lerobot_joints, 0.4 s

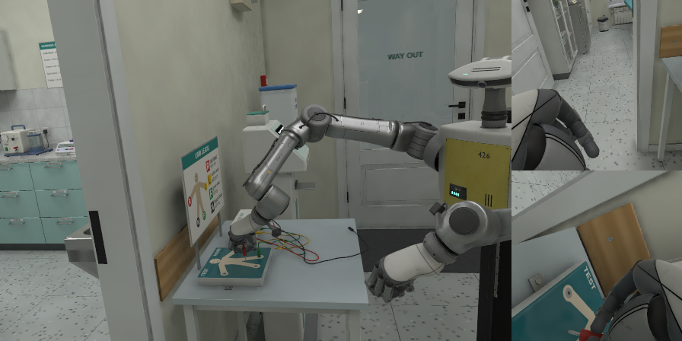R joints 101 45 -121 71 -107 64 -115, 742 -331 100, -17 -45 -88, 94 -33 -1, 0, tips 18 41 122, 20 60 123, 7 48 68, -11 46 60. L joints 82 83 -93 127 63 -29 75, 601 207 185, -9 -42 -90, -97 22 0, 10, tips 17 -32 123, 18 -70 124, 7 -47 80, -11 -43 71. Torso joints 657. Base. Camera 1110 830 652, -34 -91 -23, -93 37 -8
{"right_j1.pos": 100.9, "right_j2.pos": 45.3, "right_j3.pos": -120.6, "right_j4.pos": 71.0, "right_j5.pos": -107.0, "right_j6.pos": 64.3, "right_j7.pos": -114.8, "right_grip.pos": 0, "right_thumb_x.pos": 18.0, "right_thumb_y.pos": 40.5, "right_thumb_z.pos": 122.3, "right_index_x.pos": 19.8, "right_index_y.pos": 60.4, "right_index_z.pos": 123.3, "right_middle_x.pos": 6.7, "right_middle_y.pos": 48.5, "right_middle_z.pos": 67.5, "right_ring_x.pos": -10.9, "right_ring_y.pos": 46.2, "right_ring_z.pos": 60.1, "left_j1.pos": 82.0, "left_j2.pos": 82.7, "left_j3.pos": -92.7, "left_j4.pos": 127.3, "left_j5.pos": 63.2, "left_j6.pos": -29.1, "left_j7.pos": 74.7, "left_grip.pos": 10, "left_thumb_x.pos": 16.6, "left_thumb_y.pos": -32.0, "left_thumb_z.pos": 122.7, "left_index_x.pos": 17.9, "left_index_y.pos": -69.8, "left_index_z.pos": 124.0, "left_middle_x.pos": 6.9, "left_middle_y.pos": -46.8, "left_middle_z.pos": 79.9, "left_ring_x.pos": -10.9, "left_ring_y.pos": -43.4, "left_ring_z.pos": 71.1, "t1.pos": 657.0, "forward.pos": 0.0, "left.pos": 0.0, "turn_left.pos": 0.0}

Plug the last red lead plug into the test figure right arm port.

{"right_j1.pos": 96.9, "right_j2.pos": 28.9, "right_j3.pos": -125.3, "right_j4.pos": 48.4, "right_j5.pos": -110.7, "right_j6.pos": 71.1, "right_j7.pos": -133.5, "right_grip.pos": 0, "right_thumb_x.pos": 21.0, "right_thumb_y.pos": 64.5, "right_thumb_z.pos": 109.3, "right_index_x.pos": 23.3, "right_index_y.pos": 39.4, "right_index_z.pos": 110.2, "right_middle_x.pos": 6.6, "right_middle_y.pos": 48.5, "right_middle_z.pos": 67.4, "right_ring_x.pos": -10.9, "right_ring_y.pos": 45.3, "right_ring_z.pos": 60.7, "left_j1.pos": 82.0, "left_j2.pos": 82.7, "left_j3.pos": -92.6, "left_j4.pos": 127.4, "left_j5.pos": 63.2, "left_j6.pos": -29.0, "left_j7.pos": 74.7, "left_grip.pos": 10, "left_thumb_x.pos": 16.7, "left_thumb_y.pos": -31.6, "left_thumb_z.pos": 122.7, "left_index_x.pos": 17.9, "left_index_y.pos": -69.0, "left_index_z.pos": 123.8, "left_middle_x.pos": 6.8, "left_middle_y.pos": -47.3, "left_middle_z.pos": 80.0, "left_ring_x.pos": -10.9, "left_ring_y.pos": -44.1, "left_ring_z.pos": 70.3, "t1.pos": 656.9, "forward.pos": 0.1, "left.pos": 0.1, "turn_left.pos": 0.0}
